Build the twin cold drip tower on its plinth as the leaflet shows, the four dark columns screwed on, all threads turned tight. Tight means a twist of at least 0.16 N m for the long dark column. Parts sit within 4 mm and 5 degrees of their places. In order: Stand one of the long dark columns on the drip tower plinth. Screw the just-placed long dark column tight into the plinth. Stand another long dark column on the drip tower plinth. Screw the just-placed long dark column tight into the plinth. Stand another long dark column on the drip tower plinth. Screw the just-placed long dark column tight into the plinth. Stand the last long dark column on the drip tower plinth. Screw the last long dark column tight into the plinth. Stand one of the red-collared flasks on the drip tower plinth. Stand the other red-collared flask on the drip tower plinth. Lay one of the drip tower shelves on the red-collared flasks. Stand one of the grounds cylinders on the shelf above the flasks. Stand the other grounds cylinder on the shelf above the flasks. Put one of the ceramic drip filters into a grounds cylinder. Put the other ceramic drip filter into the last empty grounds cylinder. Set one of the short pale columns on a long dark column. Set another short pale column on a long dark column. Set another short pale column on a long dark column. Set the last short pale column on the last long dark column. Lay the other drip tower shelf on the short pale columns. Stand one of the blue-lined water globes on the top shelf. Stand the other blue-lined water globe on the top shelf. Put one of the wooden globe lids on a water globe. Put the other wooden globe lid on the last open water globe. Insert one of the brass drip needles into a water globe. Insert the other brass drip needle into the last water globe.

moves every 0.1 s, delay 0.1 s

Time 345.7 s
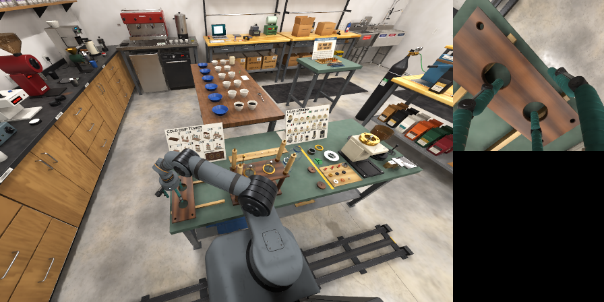C546 R421728368500600500402500478098e461618346

R500515500
R500508500
R500502500
hold
hold
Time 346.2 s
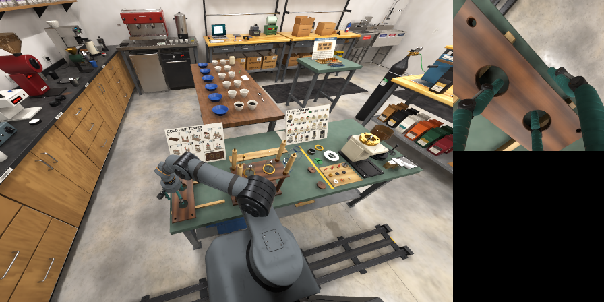C546 R421732368500600500402500478098e461621346

R500500500500500500467
hold
hold
hold
hold
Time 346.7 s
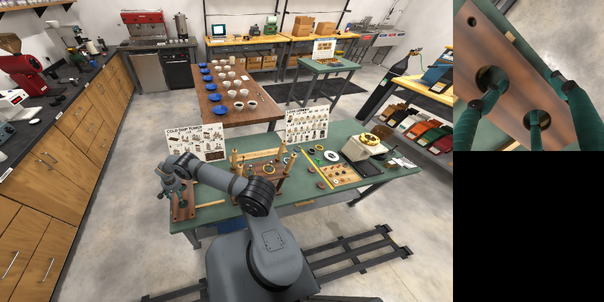C546 R421732368500600500402500478077e461621346

hold
hold
hold
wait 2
R500490500500499500500
R500477500500497500500
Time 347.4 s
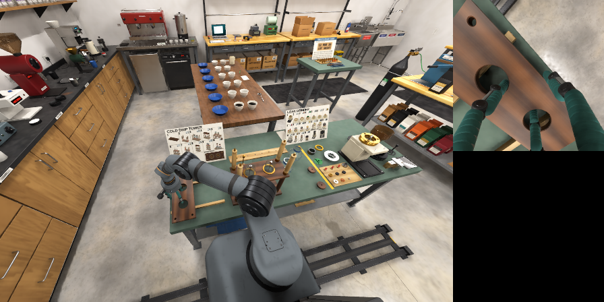C546 R421732368500600500403500478076e462620346

R500463500500494500500
R501454500500491500500
R501449500500489499500e509463497
R500447500500489499500e507465497
R500446500500489499500e508465496
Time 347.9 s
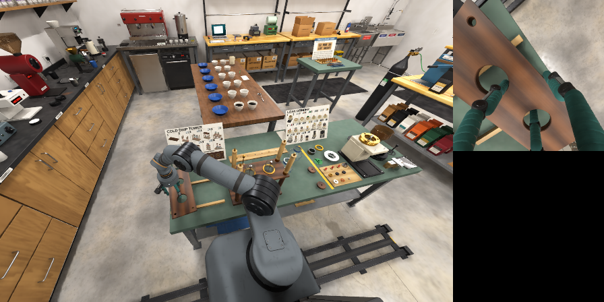C546 R421710368499600500407499463076e466601345

R501445500500488499500
R503445500500488499500
R506446500500489499500
R510447501499489499500
R515449502499489499500
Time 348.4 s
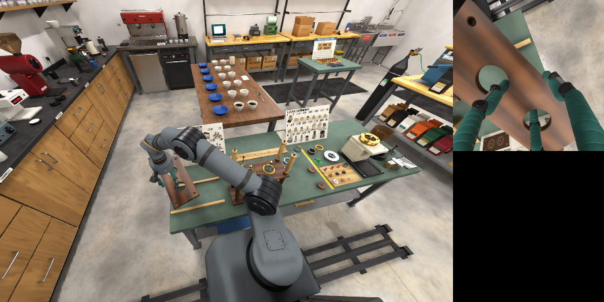C546 R422680368499600500418499443076e473582342

R521451503500489499500
R527452503500489499500
R532455502500488499500
R536459503500488498500
R540464503500489498500
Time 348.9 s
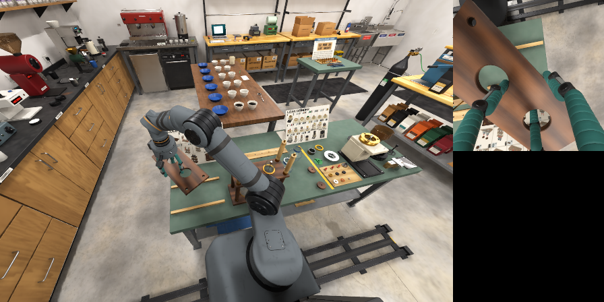C546 R436655369498600500433499426076e488565340

R543467504500489499500
R546470504499489499500
R548473504499489498500
R549476505500489498500
R549477505500489499500
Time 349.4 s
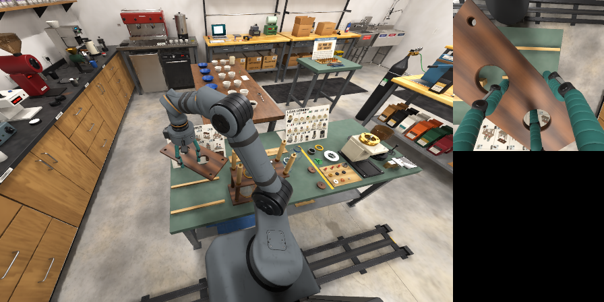C546 R460638371499600500450500413076e509553335

R551479504500488499500
R552481503500488499500
R552483503500489499500
R553485503500489498500
R553488503500489498500
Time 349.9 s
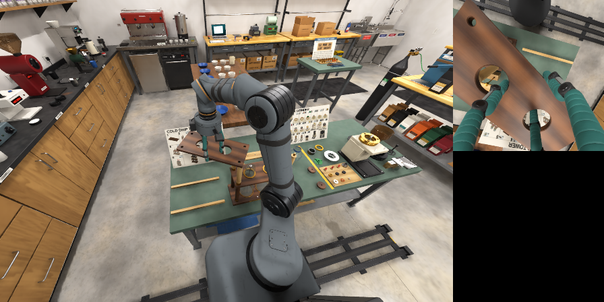C546 R484629373498600500469500405076e526548330

R554490503499489499500
R555492503499489499500
R555494502500489499500
R554496502501489499500
R554497501500489499500
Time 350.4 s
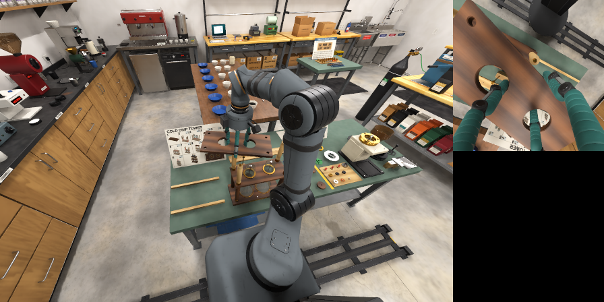C546 R517624375498600500493500400076e547545322

R554498501500489499500
R553499502500489499500e524501492
R548504501500490499500e522502495
R541511501501491499500
R525517501501492499500
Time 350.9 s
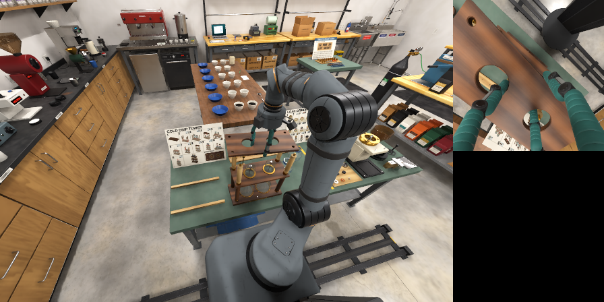C546 R542624375499600499513499401076e557545319

R510518500500495499500
R501512500500497499500
hold
hold
hold
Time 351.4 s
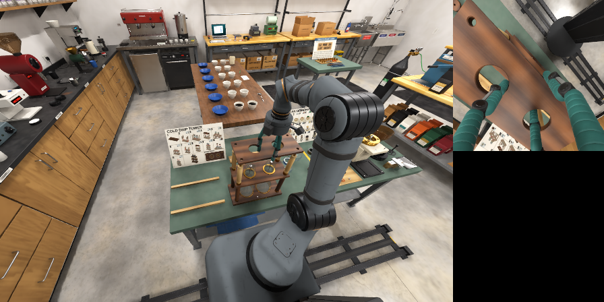C546 R549632376500600499522499402076e560545319

hold
hold
R499505500
R498511499
R498512499
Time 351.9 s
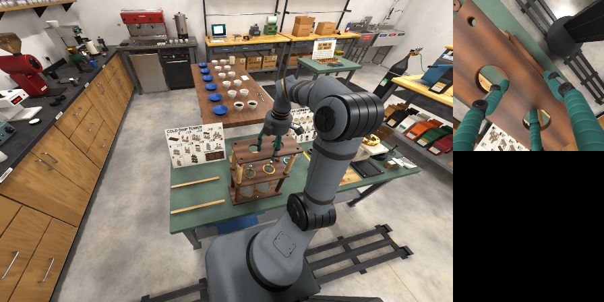C546 R549633376500600499522499402076e559546320

R499510500
R500509500
R500508500
R500508500
R500508500501500500500
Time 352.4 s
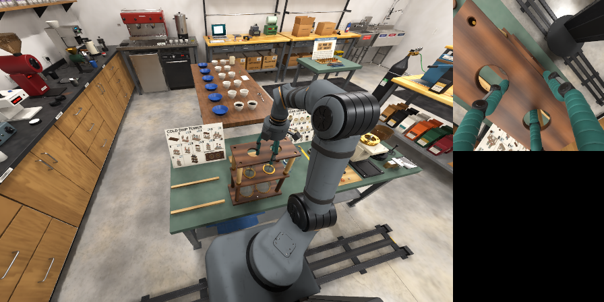C546 R549639376500600499522499402076e559546321

R500504499
hold
hold
hold
R500501500500500500521
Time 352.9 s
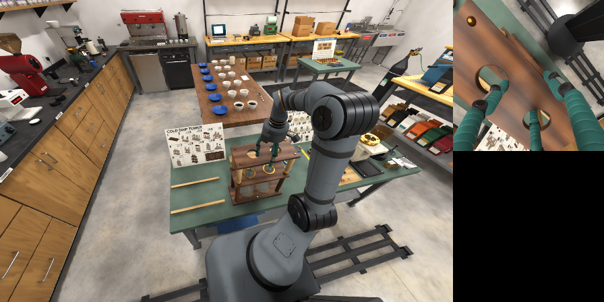C546 R549641375499600500522500402076e559546321

hold
R500501500
hold
hold
hold
